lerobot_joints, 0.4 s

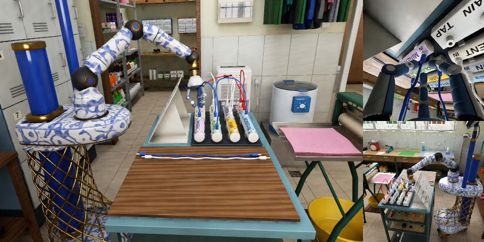R joints -48 49 -29 81 -1 58 12, 564 186 938, 12 -37 -92, 96 27 2, 26, tips 0 -21 146, 18 11 147, -18 10 147. Torso joints 563. Base. Camera 582 -1065 1345, -8 93 -37, 100 7 -4
{"j1.pos": -48.3, "j2.pos": 49.2, "j3.pos": -28.9, "j4.pos": 80.5, "j5.pos": -1.0, "j6.pos": 58.1, "j7.pos": 12.5, "grip.pos": 18, "thumb_x.pos": 0.0, "thumb_y.pos": -21.0, "thumb_z.pos": 146.3, "index_x.pos": 17.8, "index_y.pos": 10.5, "index_z.pos": 147.0, "middle_x.pos": -18.0, "middle_y.pos": 10.5, "middle_z.pos": 146.6, "t1.pos": 563.0, "forward.pos": 0.0, "left.pos": 0.0, "turn_left.pos": 0.0}

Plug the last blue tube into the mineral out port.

{"j1.pos": -44.9, "j2.pos": 51.1, "j3.pos": -31.8, "j4.pos": 55.9, "j5.pos": 4.3, "j6.pos": 88.2, "j7.pos": 27.7, "grip.pos": 18, "thumb_x.pos": 0.0, "thumb_y.pos": -20.9, "thumb_z.pos": 146.3, "index_x.pos": 18.0, "index_y.pos": 10.5, "index_z.pos": 147.0, "middle_x.pos": -18.1, "middle_y.pos": 10.3, "middle_z.pos": 147.1, "t1.pos": 563.0, "forward.pos": 0.0, "left.pos": -0.2, "turn_left.pos": 0.0}
